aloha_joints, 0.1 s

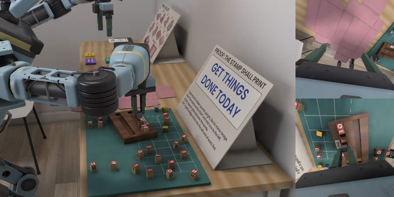R joints 126 55 -91 109 -88 92 -35, 499 -276 80, 1 -1 -100, -100 2 -1, 17. L joints 136 26 -72 87 102 -115 65, 520 137 272, 0 0 -100, 0 -100 0, 110. Torso joints 330. Base. Camera 74 -1271 620, 38 83 -41, 91 -42 1
[2.375, 0.462, -1.250, 1.514, 1.783, -2.003, 1.135, 1.00, 2.206, 0.957, -1.586, 1.903, -1.529, 1.597, -0.608, 0.16, 0.330, 0.000, 0.000, 0.000]

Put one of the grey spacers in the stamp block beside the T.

[2.376, 0.462, -1.250, 1.514, 1.783, -2.003, 1.134, 1.00, 2.204, 0.955, -1.585, 1.900, -1.524, 1.599, -0.599, 0.13, 0.330, 0.000, 0.000, 0.000]
